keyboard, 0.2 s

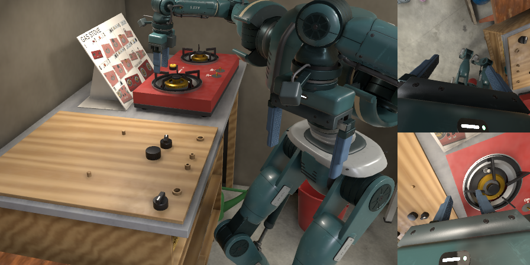R -129 415 1225, -9 100 4, 33 -1 94, 55. L 168 317 507, 0 100 0, -64 0 77, 110. Base. Camera 586, 0 48 88, 100 0 0

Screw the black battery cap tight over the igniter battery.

R> a4 f4 s46 q2 l1
